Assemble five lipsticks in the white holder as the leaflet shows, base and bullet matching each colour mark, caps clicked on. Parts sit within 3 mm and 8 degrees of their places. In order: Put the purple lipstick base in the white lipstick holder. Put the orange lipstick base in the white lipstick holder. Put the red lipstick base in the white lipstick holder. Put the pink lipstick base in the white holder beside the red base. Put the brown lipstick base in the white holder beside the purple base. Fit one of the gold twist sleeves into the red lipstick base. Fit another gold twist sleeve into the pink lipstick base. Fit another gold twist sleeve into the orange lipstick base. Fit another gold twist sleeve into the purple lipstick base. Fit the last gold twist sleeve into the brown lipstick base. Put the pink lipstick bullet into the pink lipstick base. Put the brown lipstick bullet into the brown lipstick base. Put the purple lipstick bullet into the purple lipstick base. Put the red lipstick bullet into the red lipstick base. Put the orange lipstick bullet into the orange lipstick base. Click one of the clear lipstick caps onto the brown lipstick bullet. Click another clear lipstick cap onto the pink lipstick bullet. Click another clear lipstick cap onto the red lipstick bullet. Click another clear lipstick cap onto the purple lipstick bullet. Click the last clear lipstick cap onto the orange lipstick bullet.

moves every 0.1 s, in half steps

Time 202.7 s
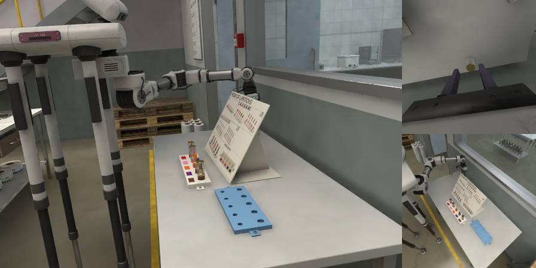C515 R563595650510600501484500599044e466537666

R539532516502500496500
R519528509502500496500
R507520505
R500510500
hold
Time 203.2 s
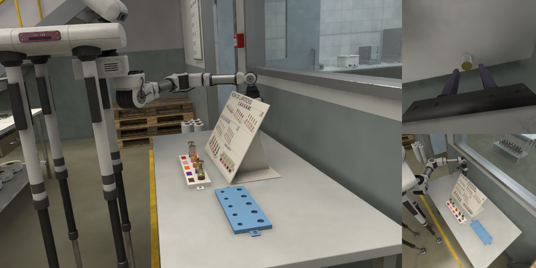C515 R566600652511599502484500599044e469541665

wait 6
R499500499
hold
hold
hold
R503506497
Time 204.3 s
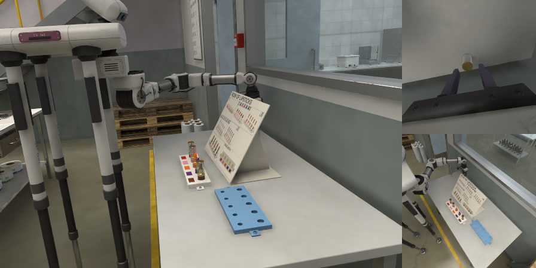C515 R566600652512599502484500599044e469541665

R505514493
R505520493
R501522499
R500522500
R500522500
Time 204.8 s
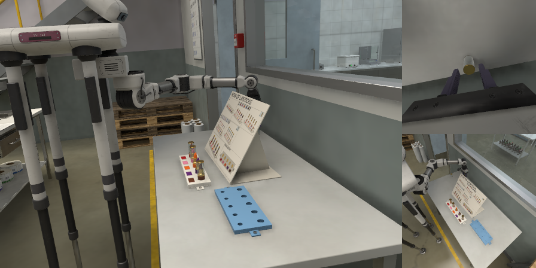C515 R567605651512599502484500599044e470543664

R500524500
R500522500
R500516500
R500510500
hold
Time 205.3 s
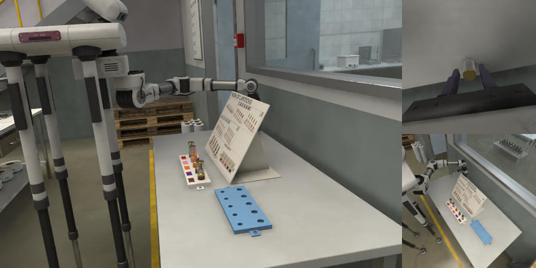C515 R567609651512599502484500599044e470545664

hold
R500500500500500500460
R500500500500500500460
R500500500500500500460
R500500500500500500460
R500500500500500500473
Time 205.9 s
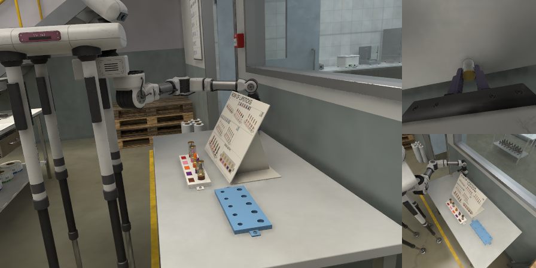C515 R567610651512599502484500599026e470545664

hold
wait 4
R492482497
R478464490
R450452481
R425456468
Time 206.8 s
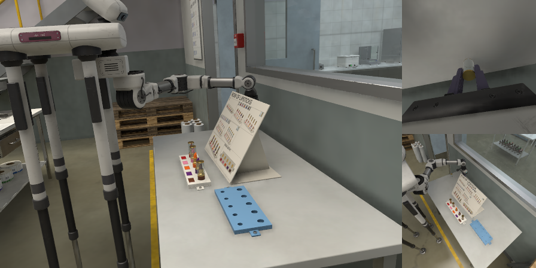C515 R562604649512599502484500599025e466542667

R407462460
R402470457
R399474457
R397478455
R397480455
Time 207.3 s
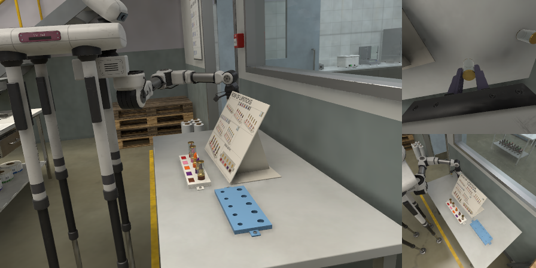C515 R536596638512599502484500599025e446535675

R399480454e431490516
R402480449
R407480442
R413482433
R422482423
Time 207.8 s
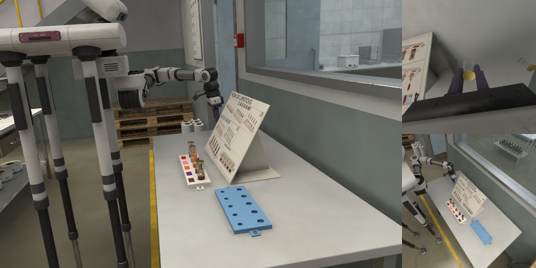C515 R512590624512599502484500599025e431531677

R433484412
R445486404
R457490396
R468490391
R480492389
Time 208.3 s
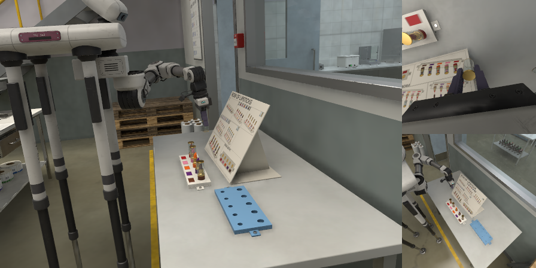C515 R498587599512599502484500599025e441525674

R487494388
R490494385
R490494385
R491494386
R491494389e609494412
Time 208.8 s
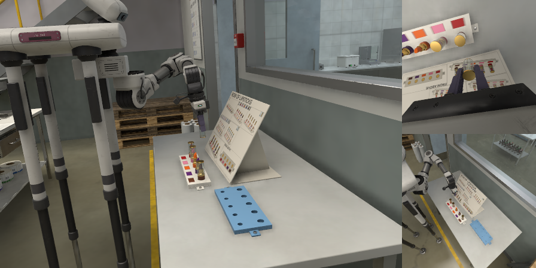C515 R495585572511599502484499599025e471516657

R490494388e609514403
R490494388e597508396
R490494388
R490496388e574506385
R490498390e568526384
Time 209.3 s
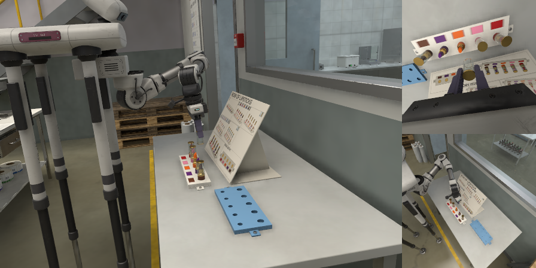C515 R492584540511599502484499599025e496517629

R492504399e553524392
R493510420
R496516445
R499520472
R499518490
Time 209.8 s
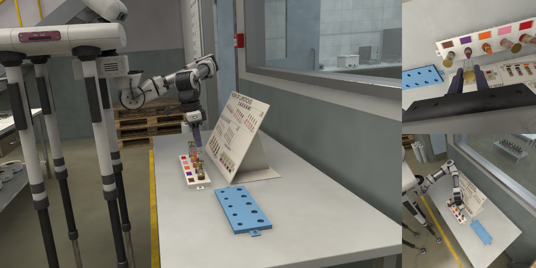C515 R490587522511599502484500599025e504520609

R499512499
hold
hold
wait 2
R497502503
R496504504
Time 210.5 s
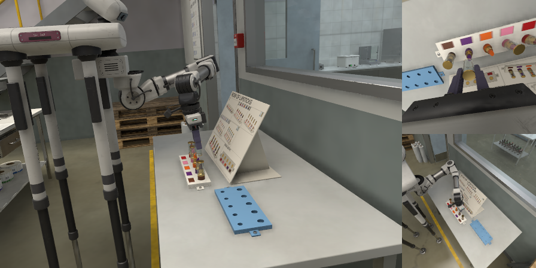C515 R490588522511599502484500599025e505521609

R496506504
R496508504
R497514503
R499522501
R499528499
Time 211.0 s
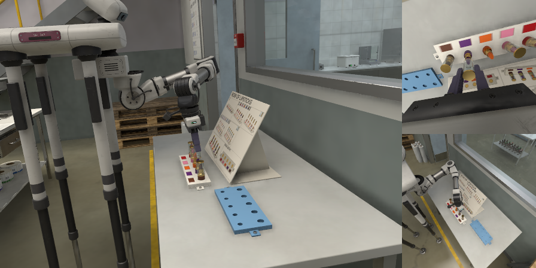C515 R489592523511599502484500599025e505523609

R499530499
R500528500
R501528501
R501528501
R500526500
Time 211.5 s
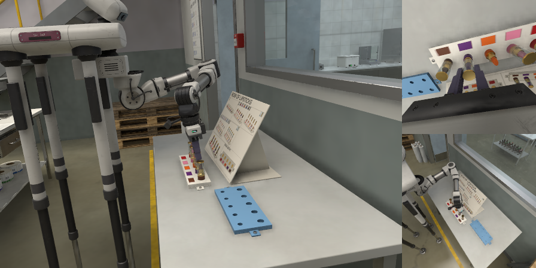C515 R489599523511599502484500599025e506526608

R500520500
R500512500501500499500
R500506500
hold
hold
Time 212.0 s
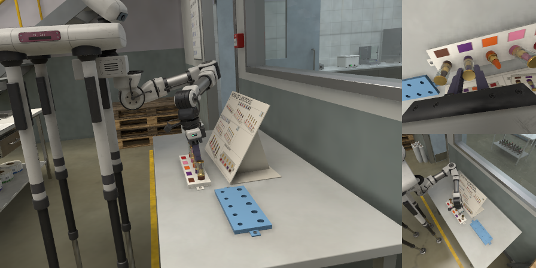C515 R489602523512599502484500599025e507527608

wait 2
R500508500
R500512500
R500514500
R500518500
R501520501
R501520501
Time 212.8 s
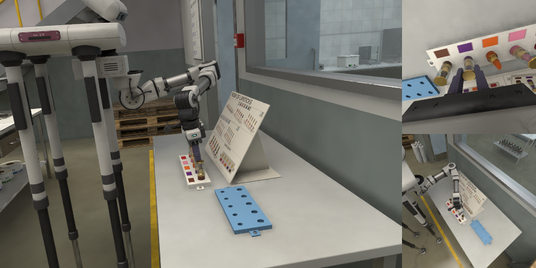C515 R489602523512599502484500599025e507527607

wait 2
R501510501
R501502501
R501494501
R500490500
hold
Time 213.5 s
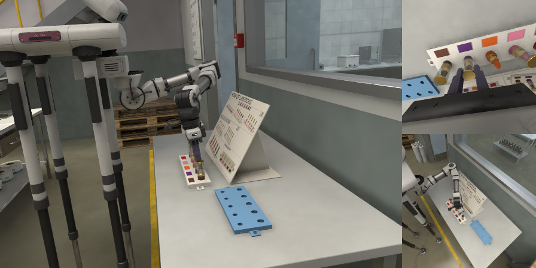C515 R489602523511599502484500599025e506527608

R501496499
hold
hold
hold
R500504500
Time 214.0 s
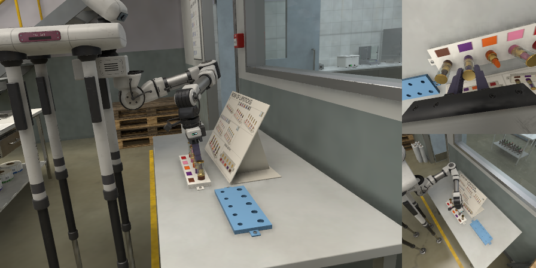C515 R489601523511599502484499599025e506526608

R500508500
R500510500
R501506501500500500519
hold
hold
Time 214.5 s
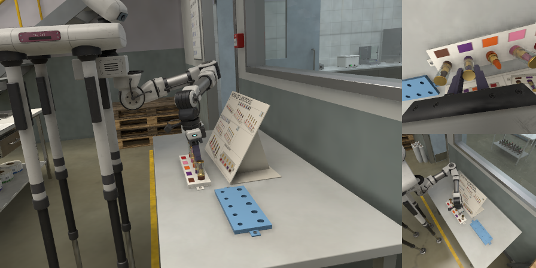C515 R489602523511599502484500599025e507527608

hold
hold
hold
hold
hold
R499482499
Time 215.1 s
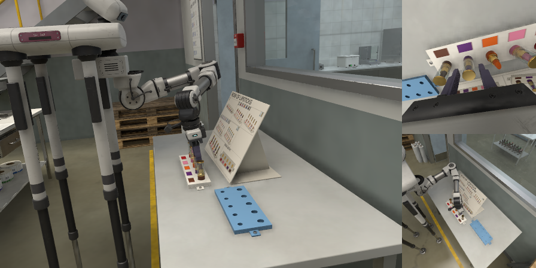C515 R489602523511599502484499599044e507527608

R500462500
R501444504
R502436514
R508432539500498503500
R512434564
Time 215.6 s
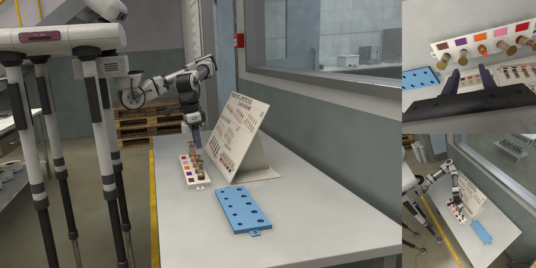C515 R490588526511599502483500599044e503520613

R520446587500496503500
R522460599
R523474606500496503500
R523482609
R524488610500496503500
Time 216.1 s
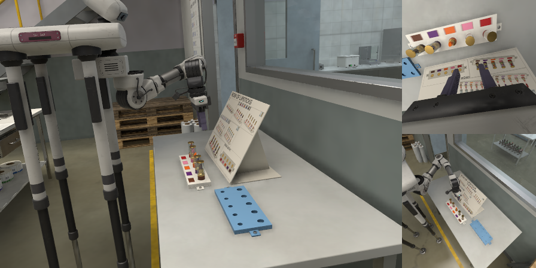C515 R495578552509600502481500598044e489521642

R524492610
R523492609501498501500
R523492609501498501500
R523492609501496501500
R524492610501496501500
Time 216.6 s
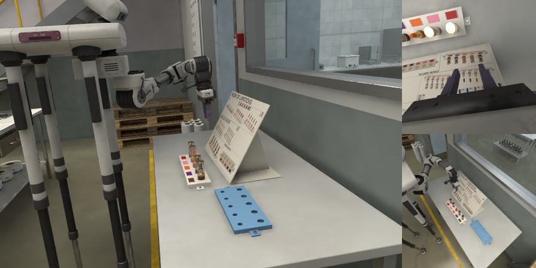C515 R502576583508600501478500597044e466528664

R524492610500496503500
R525492607e410494538
R525492607501498501500e415486531
R523490609501496501500e427496523
R524492610e440516520
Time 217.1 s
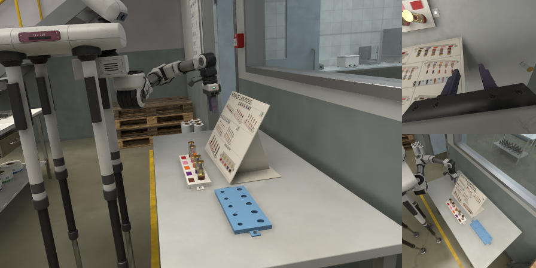C515 R509573611506600501475500597044e444530674

R524492610500498503500e440494514
R523492609500498503500e444476507
R523490609501496501500e457482504
R525492607501496501500
R525492607
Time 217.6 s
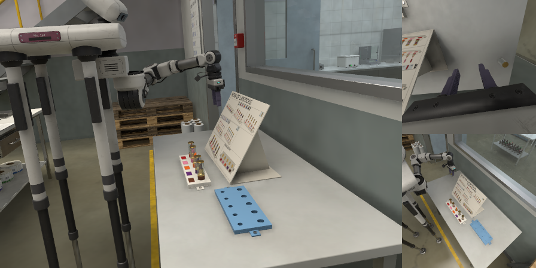C515 R515571640503600501473500596044e432529677

R523496609501498501500
R523502609500496500500
R525514607500496500500
R523530603501496501500
R521552592
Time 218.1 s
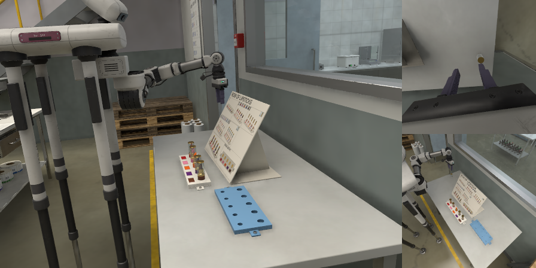C515 R521575668502600500470500595044e431532677

R519570577500498503500
R514586557500496503500
R511592536
R506580516500498500500
R503560506500498500500
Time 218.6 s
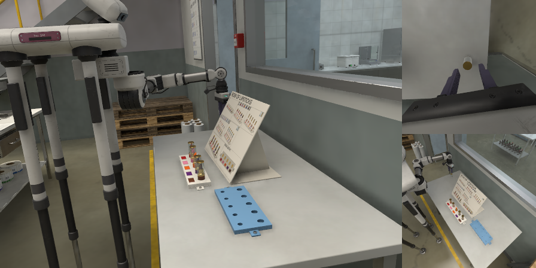C515 R524594679500600500468500595044e433542678

R501542501
R500528500
R500514500
hold
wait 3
R506502497
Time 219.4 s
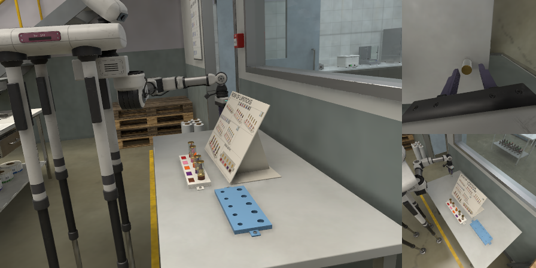C515 R524601679500600500468500595044e433545678

R510506496
R513508494
R512508495
R507512496
R501520499
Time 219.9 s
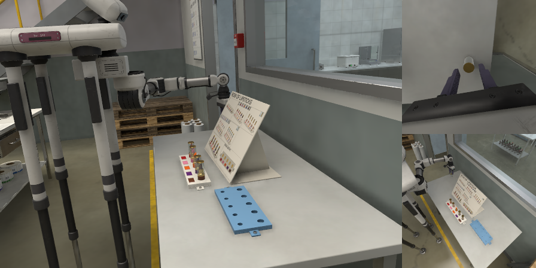C515 R527603678500600500468500595044e435546678

R500524500
R500522500
R500522500
R500520500
R500516500
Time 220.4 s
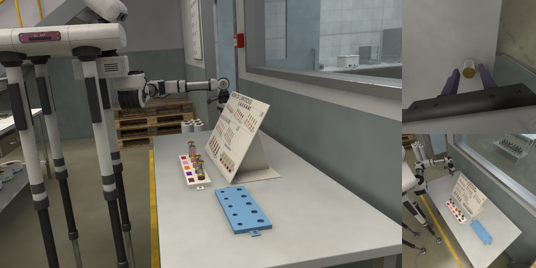C515 R527608678500600500468500595044e435549678

R500510500
hold
R500502500
R500500500500500500460
R500500500500500500460
R500500500500500500460
hold
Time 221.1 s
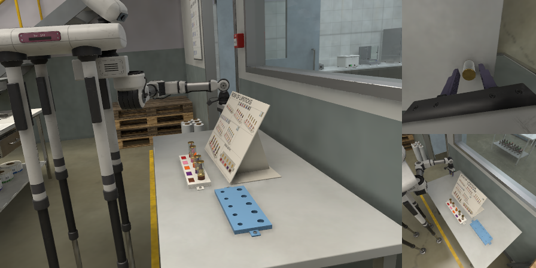C515 R527610678500600500468500595044e435550678

hold
R500500500500500500468
hold
hold
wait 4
R499478499
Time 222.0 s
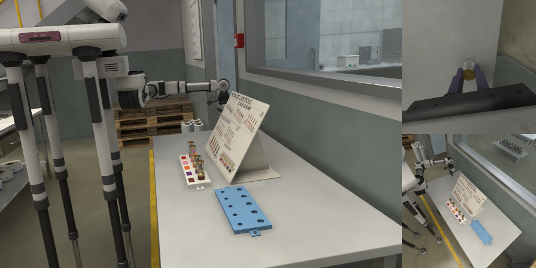C515 R527610678500600500468500595026e435550678

R499452496
R496424487500502500500
R494406476500504500500
R488402457
R482410438499502501500
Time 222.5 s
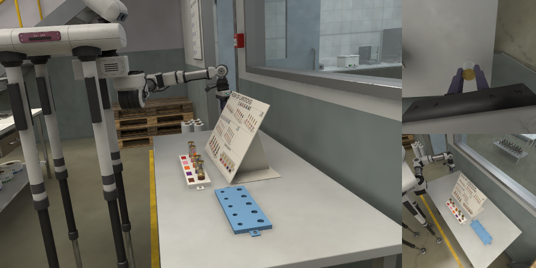C515 R525588671501600500469500595026e434540678

R477428421499504501500
R475444410
R472460401500502500500
R471472397500504500500
R470482392
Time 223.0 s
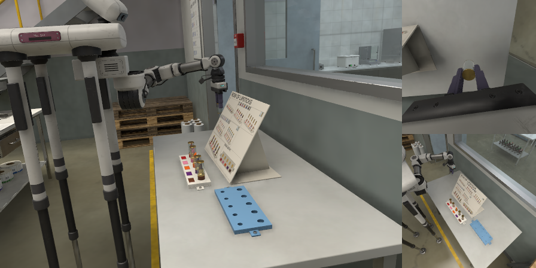C515 R518576647501600501472499596026e432532677

R470488390499504501500
R470490390
R470490390499502501500
R470492390499502501500
R471492391499504501500
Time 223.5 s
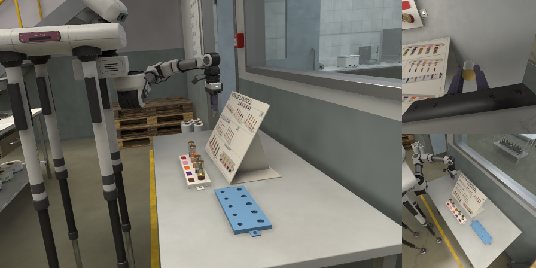C515 R509573618500600501475499597026e438527675

R470492390
R470490390499504499500
R470490390
R471490391499504501500
R471490391
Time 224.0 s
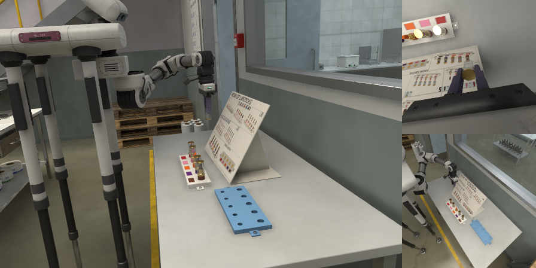C515 R501571590500600501478499598026e453520669

R470490390
R470492390499502499500
R470492390499504499500e588484436
R470496390497504500500e594500428
R471504391499504501500e592502419
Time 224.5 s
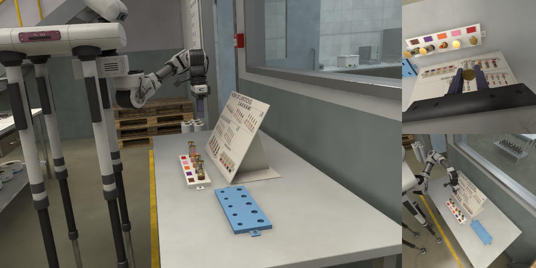C515 R493569561500600500480500598026e475514653

R471518394e594516410
R472530398500504500500e587520405
R476552414
R481570434
R489570461497502500500
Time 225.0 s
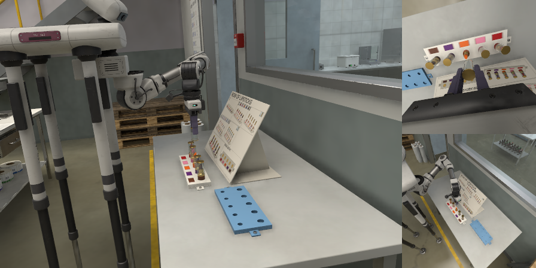C515 R487581539500600501482499598026e495517630

R495558483497504500500
R499540496
R500526500
R500514500
hold
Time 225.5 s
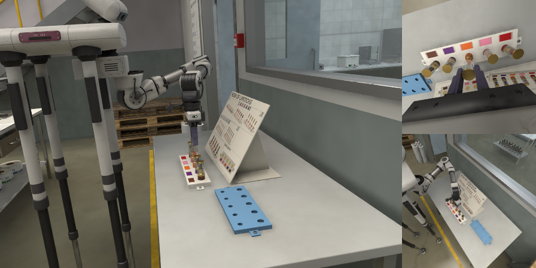C515 R486590538500600500484500599026e498521628

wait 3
R501502501
R501506501
R500516500
R500524500
R500528500
